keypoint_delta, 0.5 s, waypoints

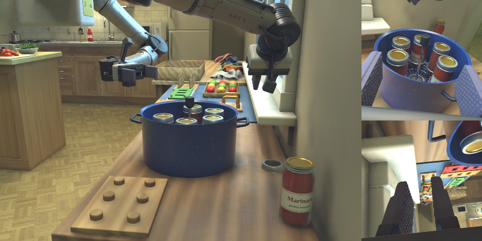R 208 137 825, 0 78 62, -100 1 0, 24. L -121 149 1051, 76 0 -65, -65 0 -76, 86. Base. Camera 378, 0 28 96, 100 0 0

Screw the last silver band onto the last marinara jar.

R484488543456529488407529373 L500500500 B500500500
